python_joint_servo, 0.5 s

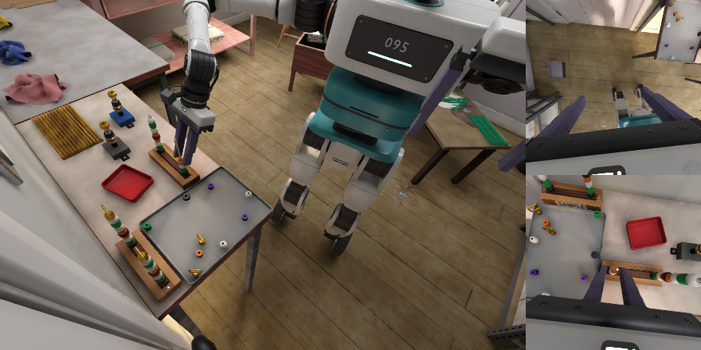R joints 82 78 -92 117 -115 69 59, 467 -391 99, 36 -9 -93, -25 -97 0, 31. L joints 131 38 -94 100 126 -104 66, 380 159 393, 0 0 -100, 0 -100 0, 128. Torso joints 393. Base. Camera 802 9 667, -56 -25 -79, -49 87 8
right.servo_j([1.423, 1.364, -1.606, 2.046, -2.010, 1.211, 1.032])
right.gripper.move(0.031)
left.servo_j([2.286, 0.655, -1.647, 1.737, 2.199, -1.823, 1.144])
left.gripper.move(0.128)
torso.move(0.393)
base.move(0.000, 0.000, 0.000)

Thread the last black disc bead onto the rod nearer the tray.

right.servo_j([1.413, 1.246, -1.579, 2.098, -2.072, 1.400, 1.445])
